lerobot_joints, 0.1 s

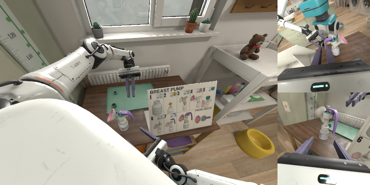R joints 62 12 -126 98 -58 -25 -60, 287 193 68, 13 92 -36, 99 -13 0, 90. L joints 89 36 -138 36 164 -115 -161, 410 323 210, -64 -59 -49, -59 79 -19, 18. Torso joints 370. Base. Head 38 46. Camera 133 50 631, 55 43 -72, 62 -79 0
{"right_j1.pos": 61.7, "right_j2.pos": 11.6, "right_j3.pos": -125.9, "right_j4.pos": 98.2, "right_j5.pos": -58.0, "right_j6.pos": -24.8, "right_j7.pos": -60.4, "right_grip.pos": 70, "left_j1.pos": 88.5, "left_j2.pos": 35.9, "left_j3.pos": -138.3, "left_j4.pos": 35.6, "left_j5.pos": 163.8, "left_j6.pos": -115.3, "left_j7.pos": -160.7, "left_grip.pos": 14, "t1.pos": 370.4, "forward.pos": 0.0, "left.pos": 0.0, "turn_left.pos": 0.0, "pan.pos": 38.1, "tilt.pos": 45.9}

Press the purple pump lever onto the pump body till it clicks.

{"done": true}
